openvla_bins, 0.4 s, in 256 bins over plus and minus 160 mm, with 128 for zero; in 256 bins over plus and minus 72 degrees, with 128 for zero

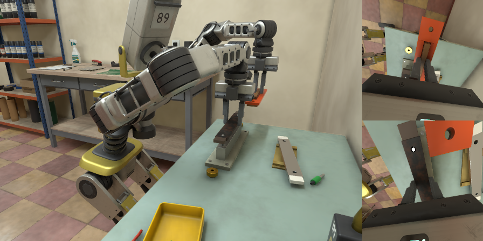R 163 0 763, 1 94 34, 91 14 -40, 33. L 286 -113 890, 1 94 34, 91 13 -40, 11. Base. Camera 1197, -1 -94 -34

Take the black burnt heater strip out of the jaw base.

117 109 127 128 128 128 54 128 128 128 128 128 128 0 128 128 128
